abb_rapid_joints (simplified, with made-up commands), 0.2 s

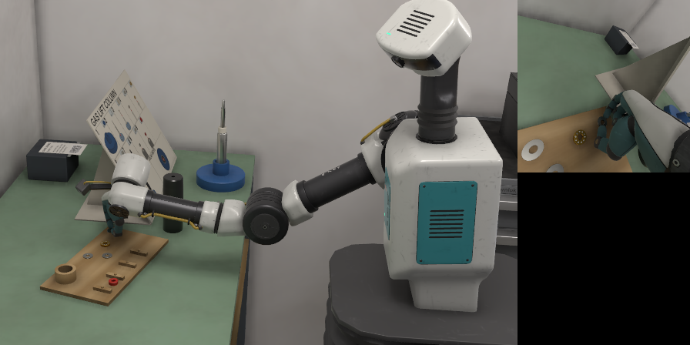R joints 55 2 49 -30 -79 61, 671 -344 816, 1 0 -100, 47 -88 0, 7, tips 18 31 106, 18 62 107, 6 44 64, -10 41 57, -21 41 52. Torso joints 271. Base. Camera 282 1217 1692, 3 -91 -41, -100 -6 5
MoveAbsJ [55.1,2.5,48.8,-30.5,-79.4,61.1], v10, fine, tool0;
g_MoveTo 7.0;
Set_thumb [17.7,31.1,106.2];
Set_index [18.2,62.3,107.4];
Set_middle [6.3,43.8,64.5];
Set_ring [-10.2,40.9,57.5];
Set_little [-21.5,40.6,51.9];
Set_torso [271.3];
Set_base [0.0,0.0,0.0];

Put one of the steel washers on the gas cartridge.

MoveAbsJ [53.2,2.6,57.4,-30.6,-84.5,57.0], v200, fine, tool0;
g_MoveTo 0.0;
Set_thumb [18.1,35.1,103.5];
Set_index [19.0,56.6,104.8];
Set_middle [6.3,44.8,63.5];
Set_ring [-10.4,41.2,57.3];
Set_little [-21.3,41.1,51.3];
